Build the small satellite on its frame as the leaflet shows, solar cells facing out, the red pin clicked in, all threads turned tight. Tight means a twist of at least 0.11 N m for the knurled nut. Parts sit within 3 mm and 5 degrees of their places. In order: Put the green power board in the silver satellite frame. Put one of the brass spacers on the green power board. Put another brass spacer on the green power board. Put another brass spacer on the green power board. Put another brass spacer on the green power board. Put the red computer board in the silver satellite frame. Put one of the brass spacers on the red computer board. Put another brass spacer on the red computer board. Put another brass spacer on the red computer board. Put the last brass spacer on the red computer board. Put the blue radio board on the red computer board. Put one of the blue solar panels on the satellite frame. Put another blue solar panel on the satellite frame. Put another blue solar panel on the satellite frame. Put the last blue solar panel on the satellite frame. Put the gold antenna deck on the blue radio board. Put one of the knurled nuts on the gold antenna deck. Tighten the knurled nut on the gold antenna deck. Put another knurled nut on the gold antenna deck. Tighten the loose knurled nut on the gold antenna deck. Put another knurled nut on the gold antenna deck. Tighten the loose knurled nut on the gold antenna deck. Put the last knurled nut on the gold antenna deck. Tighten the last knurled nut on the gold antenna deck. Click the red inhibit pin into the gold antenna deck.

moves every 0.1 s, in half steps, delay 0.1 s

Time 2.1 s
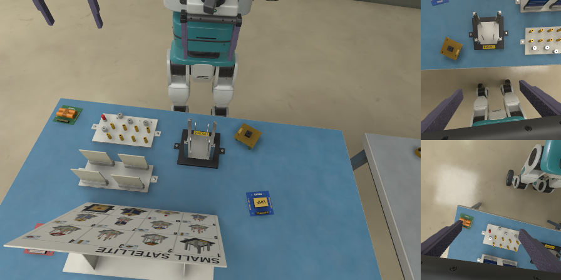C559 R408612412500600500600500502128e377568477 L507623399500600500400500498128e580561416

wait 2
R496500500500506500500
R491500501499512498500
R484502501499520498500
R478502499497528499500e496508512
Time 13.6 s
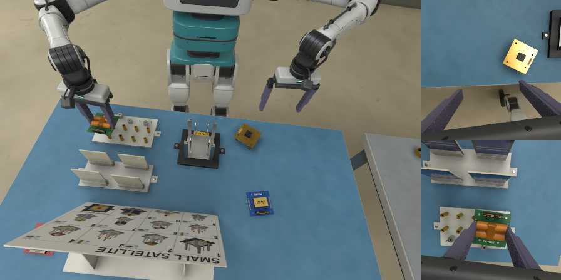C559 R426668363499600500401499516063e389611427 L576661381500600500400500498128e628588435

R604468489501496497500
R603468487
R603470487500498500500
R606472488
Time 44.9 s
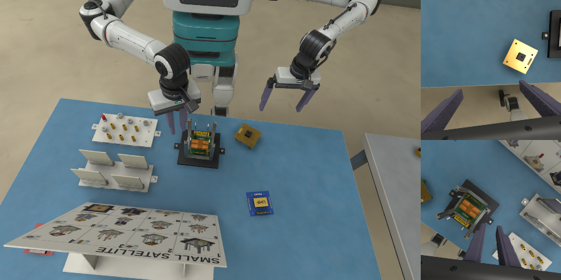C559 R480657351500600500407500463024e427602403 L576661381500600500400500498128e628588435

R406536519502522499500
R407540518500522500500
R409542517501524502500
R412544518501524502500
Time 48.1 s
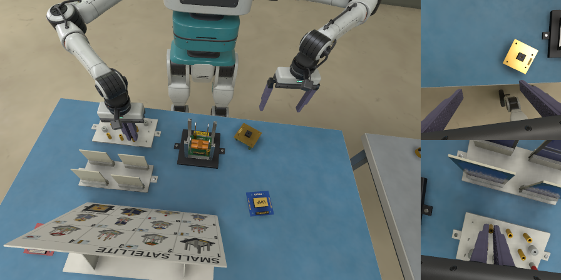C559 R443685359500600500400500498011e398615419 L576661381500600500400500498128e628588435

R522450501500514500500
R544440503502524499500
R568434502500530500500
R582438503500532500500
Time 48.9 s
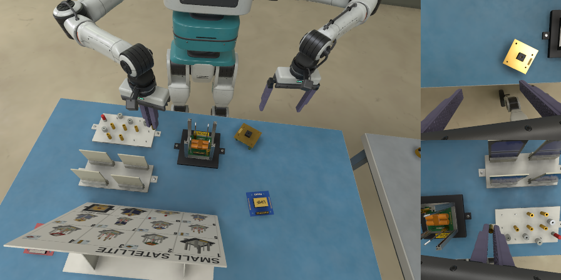C559 R469661360500600500406500533011e415606408 L576661381500600500400500498128e628588435

R598456502500530500500
R598460502500532500500
R601464503499532498500e583462481
R599472504499534498500e584460487 Le499498498
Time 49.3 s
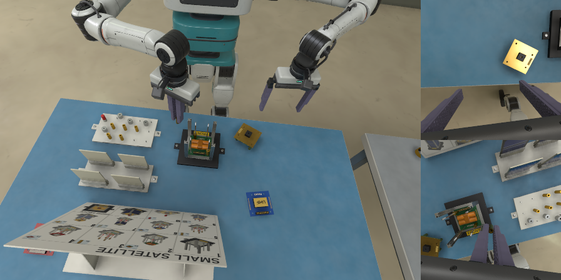C559 R487653360500600500415500552011e428602403 L576661381500600500400500498128e628588435

R592484503500534500500
R581498501499532498500
R552516500499524498500
R525520498499516498500
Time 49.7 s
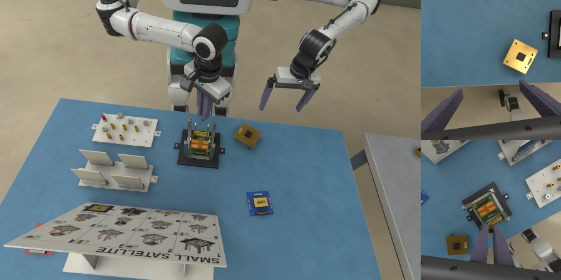C559 R509650361500600500432500573011e448596401 L576661381500600500400500498128e628587435

R507516500500508500500
hold
hold
hold
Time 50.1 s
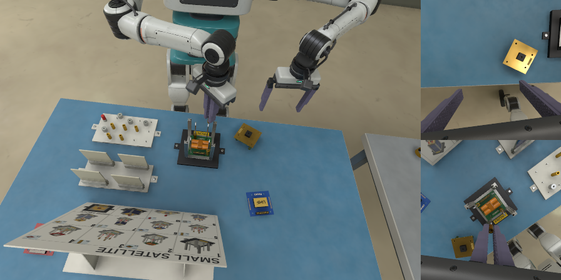C559 R511652361500600500436500577011e448597401 L576661381500600500400500498128e628587435

R498508501
R498518501
R500524500
R499524498
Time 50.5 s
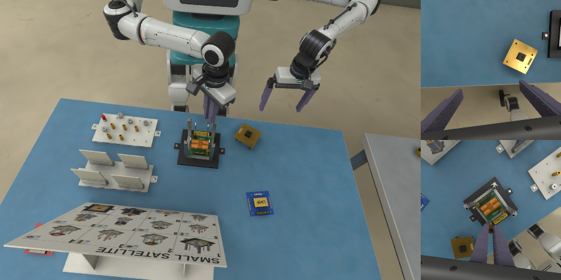C559 R511655361500600500436500577011e448599401 L576661381500600500400500498128e628587435

R499532498
R500542500
R500556500
R500562500
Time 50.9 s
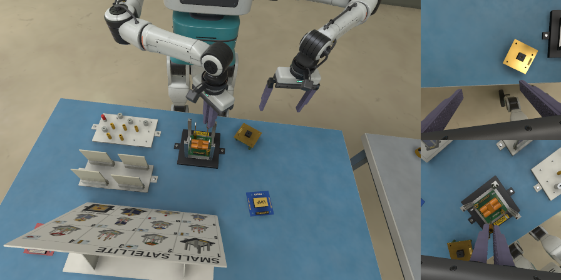C559 R511663361500600500436500577011e447604401 L576661381500600500400500498128e628587435

R500560500
R500554500
R500544500
R500536500
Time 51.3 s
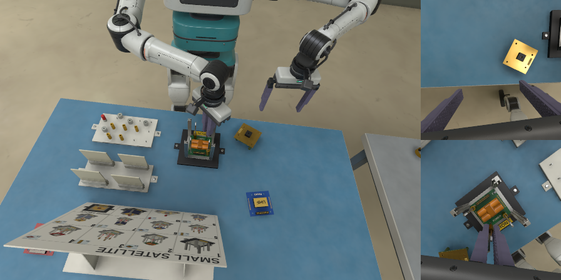C559 R511676361500600500436500577011e447610401 L576661381500600500400500498128e628587435

R500526500
R500518500
hold
R500502500
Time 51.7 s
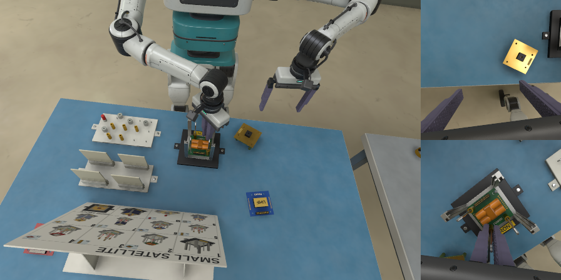C559 R511681361500600500436500577011e447612401 L576661381500600500400500498128e628587435

hold
hold
R500500500500500500510
R500500500500500500505
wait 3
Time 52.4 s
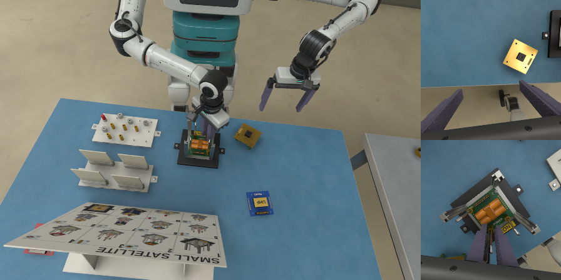C559 R511681361500600500436500577016e447612401 L576661381500600500400500498128e628587435

hold
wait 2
R500486500
R500468500
R500444500
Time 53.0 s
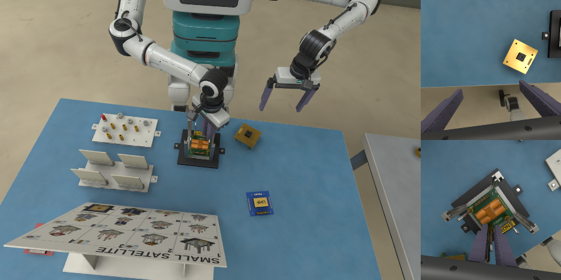C559 R511678361500600500436500577016e447610401 L576661381500600500400500498128e628587435

R500426500
R500414500
R496414500
R476426503500498500500
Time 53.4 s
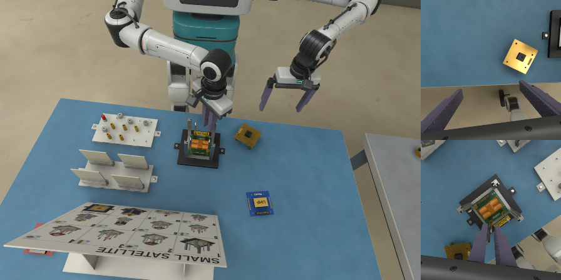C559 R510660361500600500436500577016e447601401 L576661381500600500400500498128e628587435

R452446507500496500508
R426476511
R409500513501496502500
R404516513
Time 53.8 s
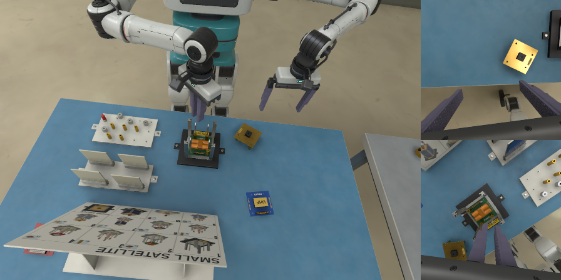C559 R496653363500600499434501575024e433599402 L576661381500600500400500498128e628587435

R406524512502496499500
R407530514502496499500
R407534514501496502500
R409536513501496502500
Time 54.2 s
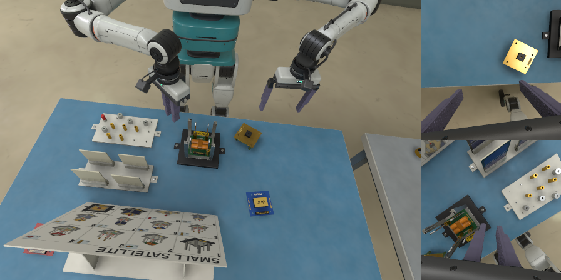C559 R475660366500600499432501573024e414603408 L576661381500600500400500498128e628587435

R410538512
R410542512500496500500
R411546513
R418546512501496502500
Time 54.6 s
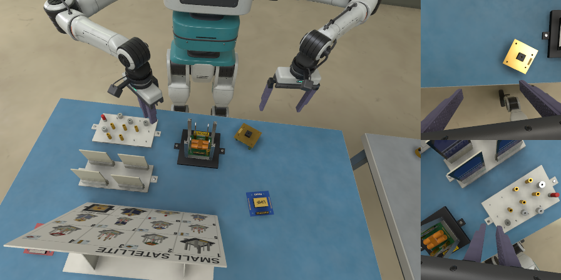C559 R456669368501600499430501571024e398607418 L576661381500600500400500498128e628587435

R428544510
R452538507500498500500
R474528504500498500500
R489514502
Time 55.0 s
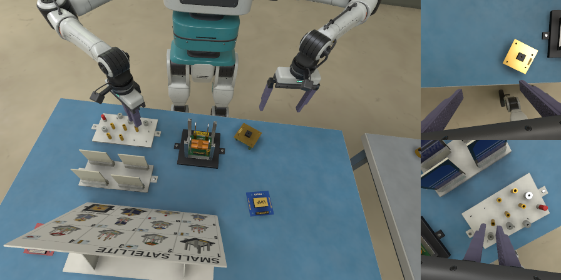C559 R444677370500600500428500570024e392610424 L576661381500600500400500498128e628587435

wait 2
R500500500
R500502500
R500512500
R500524500
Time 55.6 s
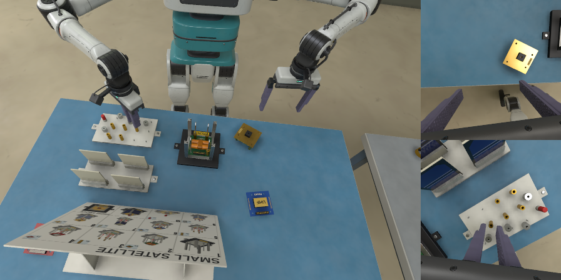C559 R444678370500600500428500570024e392611424 L576661381500600500400500498128e628587435

R500530500
R498528501
R500522500
R500516500
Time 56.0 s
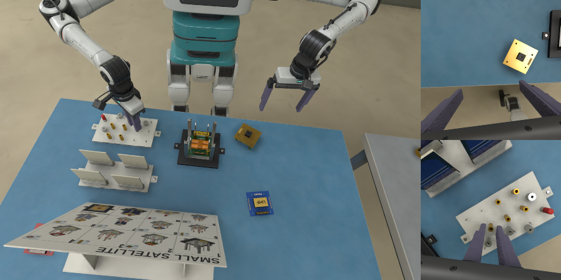C559 R444684370500600500428500569024e392613424 L576661381500600500400500498128e628587435

R500510500
hold
hold
R500498500500500500476
hold
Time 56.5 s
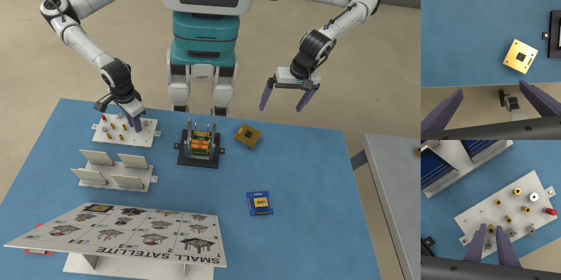C559 R444685370500600500428500569024e392614425 L576661381500600500400500498128e628587435

hold
hold
hold
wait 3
R500484500
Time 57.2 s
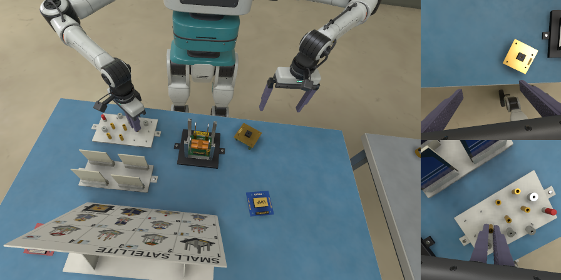C559 R444685370500600500428500569011e392614425 L576661381500600500400500498128e628587435

R500464500
R500436500
R500418500
R500408500
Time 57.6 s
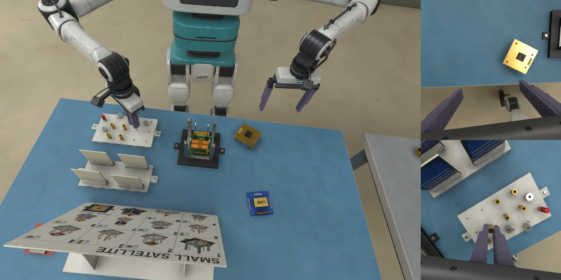C559 R444675370500600500428500570011e391609424 L576661381500600500400500498128e628587435

R500414500
R500434500
R500460500
R500482500
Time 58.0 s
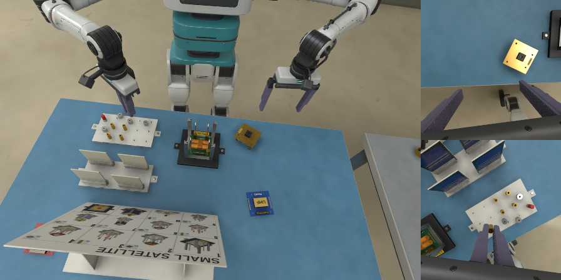C559 R444659370500600500428500569011e392604423 L576661381500600500400500498128e628587435

R500494500
hold
hold
B501500500
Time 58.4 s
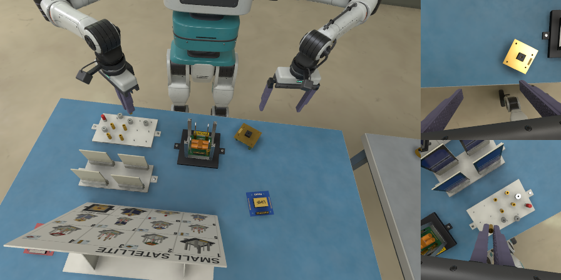C559 R444657370500600500428500570011e392603423 L576661381500600500400500498128e628587435

B508500505
B520500512
B535501521
R501504494 L502504496 B547501527
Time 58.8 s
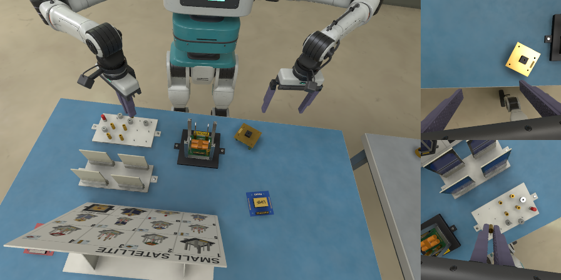C559 R448657361500600499426500567011e395604411 L580660376500600499400500495128e630587431

B556501532
R502502499 B559502535
B559502535
B554502532
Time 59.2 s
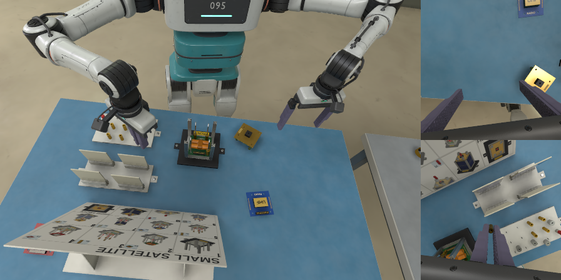C559 R464658330500600500419500559011e405604375 L593661358500600500401500485128e638587419

B546501527
B535501521
B521500513
L498498501
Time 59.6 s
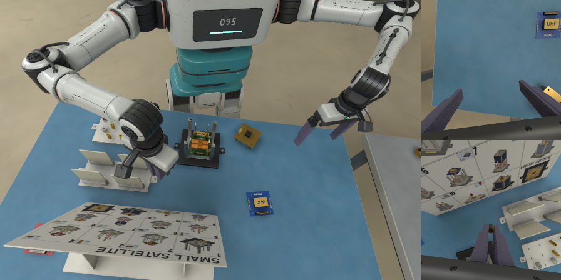C559 R476658311500600501416499554011e414604352 L603661348500600500402500478128e643587412

hold
hold
hold
hold
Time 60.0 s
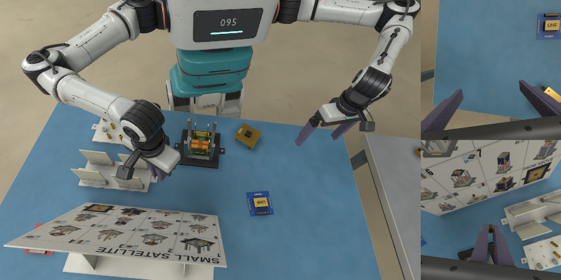C559 R475657312500600500416500554011e414604353 L602661349500600500402500478128e643587412

hold
hold
R509496514500506500500
R519490530500510500500
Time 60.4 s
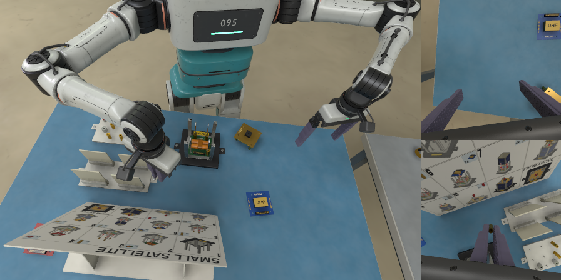C559 R476657312500600500417500555011e414604353 L603661348500600500402500478128e643587412

R534482557500514500500
R546476577502518499500
R552476586502520499500
R554478589502520499500
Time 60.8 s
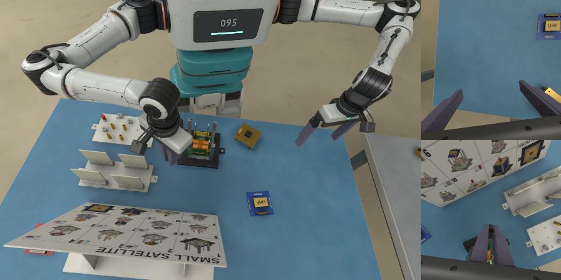C559 R485653327500600499424501565011e416602352 L603661348500600500402500478128e643587412

R552484590503518501500
R550492582503518501500e526468486
R537502559502516499500
R521510537502512499500
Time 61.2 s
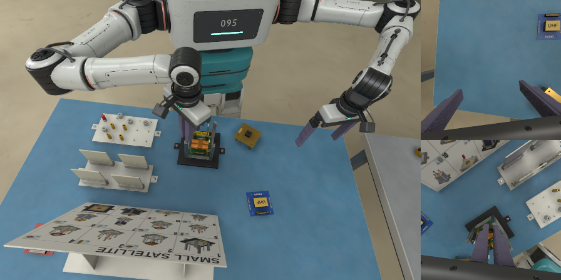C559 R495651344500600499434500575011e421597349 L603661348500600500402500478128e643588412

R509510518
hold
hold
hold
R500508500
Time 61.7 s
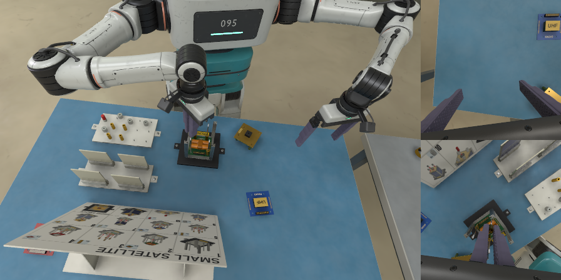C559 R496652346500600500435500576011e422598348 L603661348500600500402500478128e643588412

R498518501500502500500
R498524501
R500524500
R501532502
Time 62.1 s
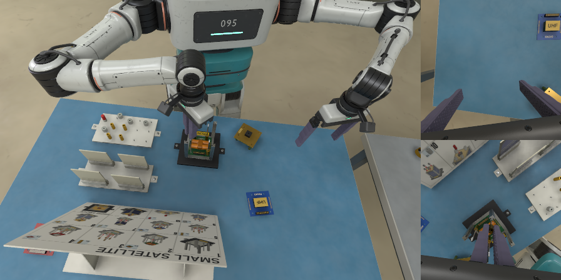C559 R496657347500600501436500577011e422600348 L603661348500600500402500478128e643588412

R500542500
R500554500
R500562500
R500562500
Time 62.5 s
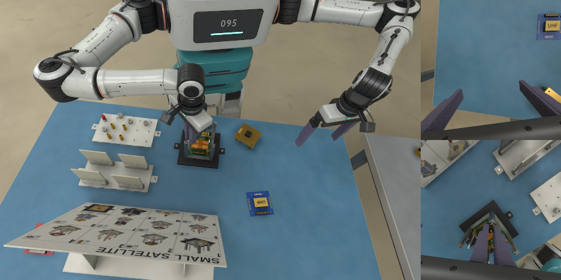C559 R496668347500600501436500577011e421606349 L603661348500600500402500478128e643588412

R500554500
R500544500
R500534500
R500526500
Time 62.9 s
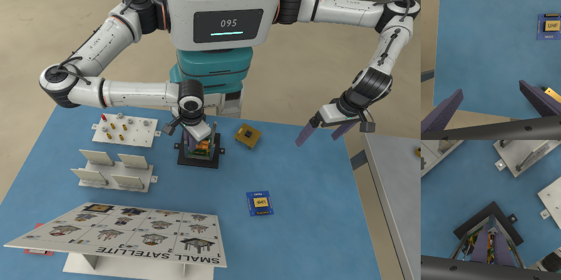C559 R496678347500600501436500577011e421611349 L603661348500600500402500478128e643588412

R500518500
hold
R500502500
hold
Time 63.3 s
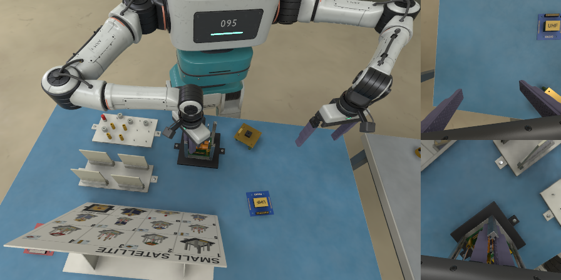C559 R496681347500600500436500577011e421612350 L603661348500600500402500478128e643588412

hold
R500500500500500500510
R500500500500500500505
hold
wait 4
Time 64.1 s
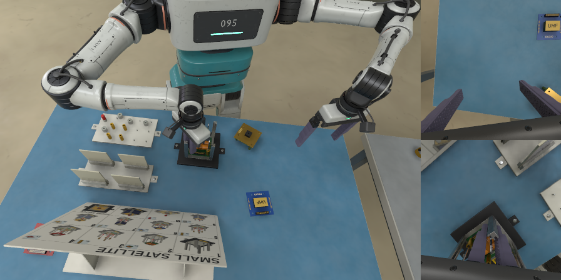C559 R496681347500600500436500577016e421612350 L603661348500600500402500478128e643588412

hold
R500484500
R500464500e501476497
R500440500
R500424500
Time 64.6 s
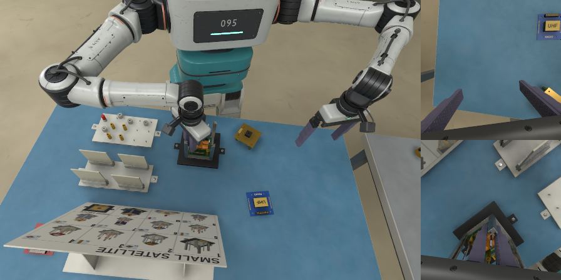C559 R496673346500600500436500577016e421608349 L603661348500600500402500478128e643587412

R500418500
R496422498500498500500
R474440488498490501500
R447460479498484504536
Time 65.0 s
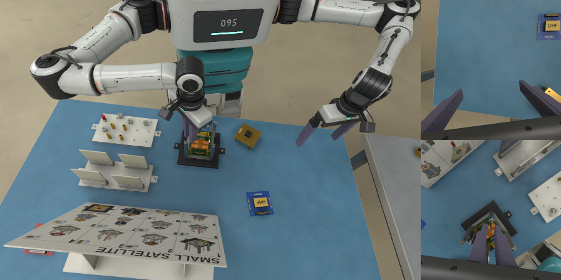C559 R494657345500600499434501575016e419601350 L603661348500600500402500478128e643587412

R423476468498480504500
R410484458498480504500
R405488454498482504500
R405492454498484504500
